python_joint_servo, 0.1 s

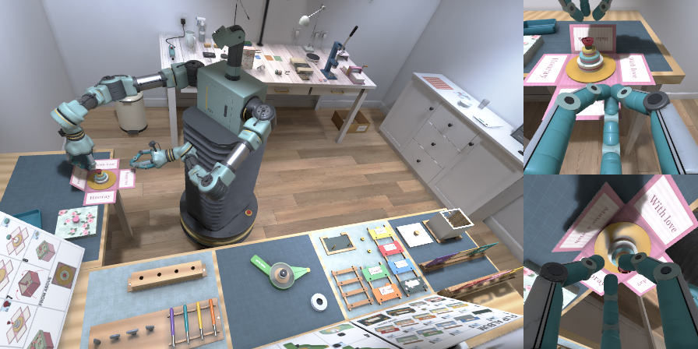R joints 82 25 -70 65 120 -126 -77, 623 -207 103, 1 0 -100, -93 37 0, 19, tips 0 -17 147, 16 9 146, -15 9 147. L joints 65 10 -110 117 7 -90 -118, 467 -145 53, 78 -58 -25, -42 -77 49, 0, tips 0 8 146, 6 -4 147, -7 -3 147. Torso joints 308. Base. Camera 872 694 987, -62 -31 -72, -61 77 19
right.servo_j([1.431, 0.445, -1.228, 1.135, 2.101, -2.193, -1.351])
right.gripper.move(0.019)
right.move_thumb(0.000, -0.017, 0.147)
right.move_index(0.016, 0.009, 0.146)
right.move_middle(-0.015, 0.009, 0.147)
left.servo_j([1.143, 0.172, -1.918, 2.044, 0.115, -1.577, -2.058])
left.gripper.move(0.000)
left.move_thumb(0.000, 0.008, 0.146)
left.move_index(0.006, -0.004, 0.147)
left.move_middle(-0.007, -0.003, 0.147)
torso.move(0.308)
base.move(0.000, 0.000, 0.000)

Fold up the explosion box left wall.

right.servo_j([1.421, 0.466, -1.240, 1.239, 2.139, -2.208, -1.335])
right.gripper.move(0.010)
right.move_thumb(0.000, -0.012, 0.147)
right.move_index(0.012, 0.007, 0.146)
right.move_middle(-0.010, 0.006, 0.147)
left.servo_j([1.110, 0.081, -1.901, 1.980, 0.150, -1.641, -2.052])
left.move_thumb(0.000, 0.004, 0.145)
left.move_index(0.002, -0.001, 0.144)
left.move_middle(-0.003, 0.000, 0.144)
